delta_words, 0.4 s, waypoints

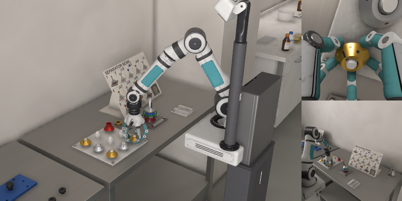R -76 1108 1819, 0 100 0, -41 0 91, 54, tips 0 -34 146, 33 -11 146, 21 28 146, -21 29 146, -33 -11 146. Base. Camera 2007, 0 44 90, 100 -1 0

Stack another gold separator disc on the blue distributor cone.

R right 2 up 45 away 5 tipaway 0 close 15t500509497i487505495m491489494r508489494l514505495 B500500500
